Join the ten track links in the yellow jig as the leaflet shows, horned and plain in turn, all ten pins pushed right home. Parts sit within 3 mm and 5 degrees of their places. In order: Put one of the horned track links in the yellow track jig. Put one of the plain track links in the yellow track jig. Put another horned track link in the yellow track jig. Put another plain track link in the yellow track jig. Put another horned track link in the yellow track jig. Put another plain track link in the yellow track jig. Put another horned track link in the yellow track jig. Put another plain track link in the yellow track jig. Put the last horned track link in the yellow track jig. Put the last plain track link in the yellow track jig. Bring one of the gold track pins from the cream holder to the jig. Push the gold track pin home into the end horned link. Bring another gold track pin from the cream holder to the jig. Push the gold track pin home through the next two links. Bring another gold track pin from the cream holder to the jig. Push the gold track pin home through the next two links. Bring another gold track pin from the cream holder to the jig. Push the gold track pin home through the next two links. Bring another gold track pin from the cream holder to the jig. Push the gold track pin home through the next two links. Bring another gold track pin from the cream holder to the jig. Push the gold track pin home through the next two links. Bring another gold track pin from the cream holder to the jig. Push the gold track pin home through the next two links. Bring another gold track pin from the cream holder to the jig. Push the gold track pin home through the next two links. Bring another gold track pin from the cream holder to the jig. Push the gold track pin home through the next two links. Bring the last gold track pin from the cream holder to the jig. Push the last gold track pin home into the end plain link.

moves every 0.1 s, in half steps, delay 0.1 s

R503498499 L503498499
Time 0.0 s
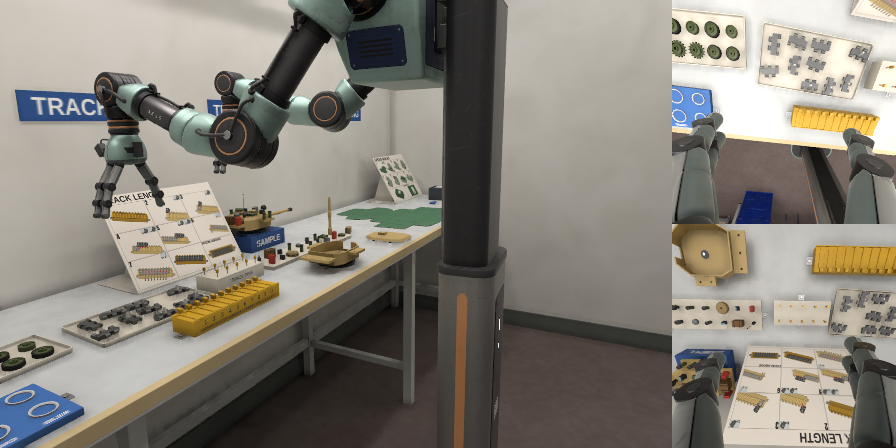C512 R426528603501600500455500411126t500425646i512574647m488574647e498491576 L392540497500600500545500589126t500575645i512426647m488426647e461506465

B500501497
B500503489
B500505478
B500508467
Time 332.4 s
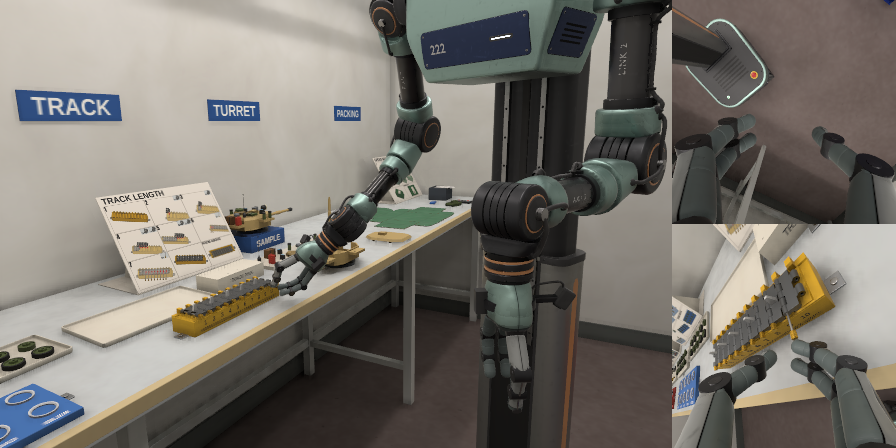C512 R462599538425566500556563553015t500484645i512516646m488515646e553506570 L556587395503600502495502400062t500540646i512461647m488461647e616519442

R476498514i500498501
R476500514
R476500514
R479500513i500498500
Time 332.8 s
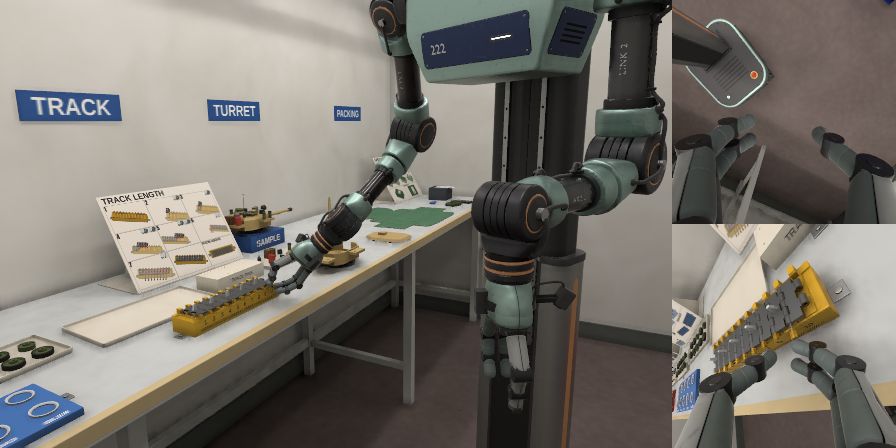C512 R459599540425566500556563553014t500484645i512516647m488515646e550506572 L556587395503600502495502400062t500540646i512461647m488461647e616519442

R480498511
R482498511
R483498509i500498501
hold
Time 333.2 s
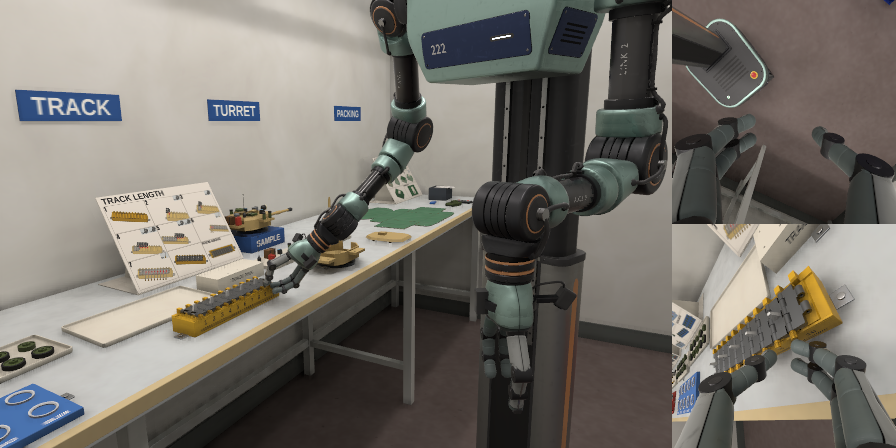C512 R457599541425566500556564553014t500484645i512516647m488515646e549505573 L556587395503600502495502400062t500540646i512461647m488461647e616519442

hold
hold
R501498498t500491500i500507500m500509500
R516490488t500483500i500516500m500518500
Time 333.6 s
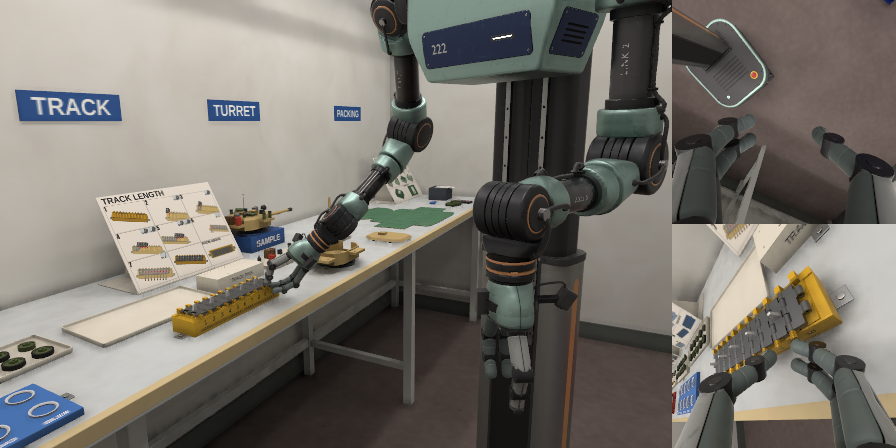C512 R457599541425566500556563553017t500482645i512516647m488516646e549505572 L556587395503600502495502400062t500540646i512461647m488461647e616519442

R533464479t500484500i500520500
R542434476i500513500
R547418474
R544416475
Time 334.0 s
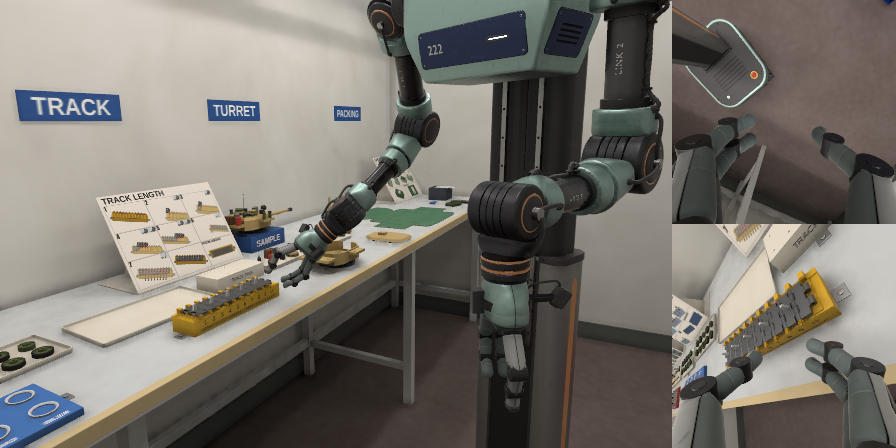C512 R464588536425566500556563554049t500467645i512533647m488532646e557501576 L555587396504600502495502400062t500540646i512461647m488461647e616519442

R535428479
R522446485
R511474493
hold
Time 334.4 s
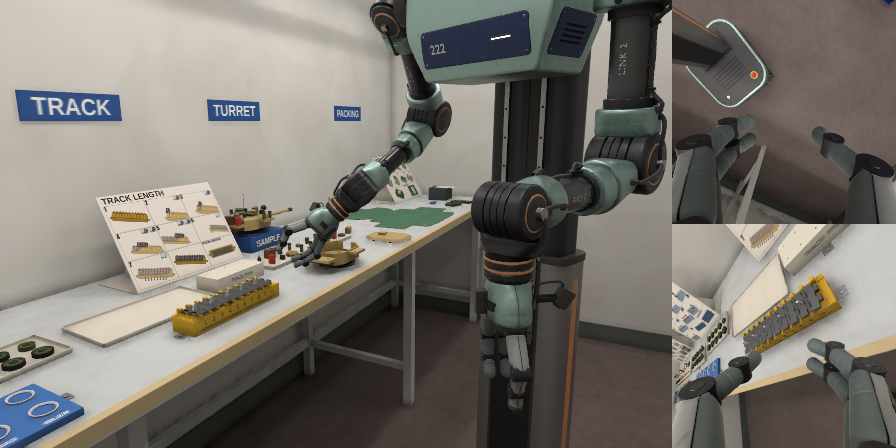C512 R470577533425566500556563554050t500466645i512534647m488533646e563496579 L556587395504600502495502400062t500540646i512461647m488461647e616519442

hold
hold
hold
hold
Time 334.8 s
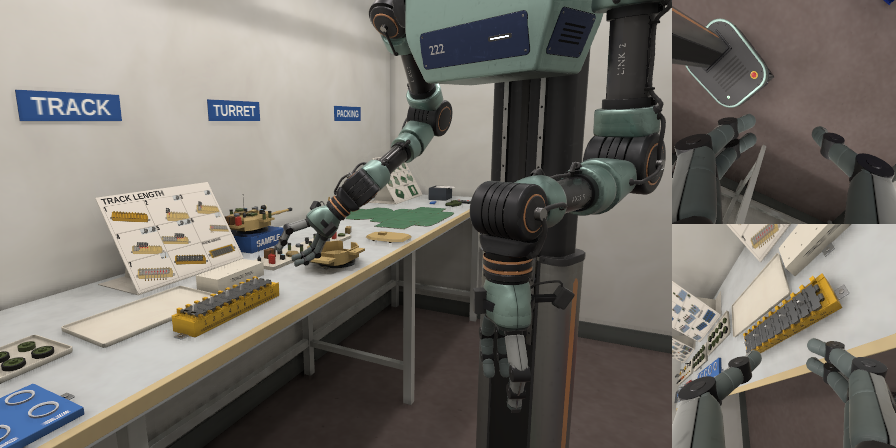C512 R470577533425566500556563554050t500466645i512534647m488533646e564496579 L556587395504600502495502400062t500540646i512461647m488461647e616519442

R500498500
hold
hold
hold
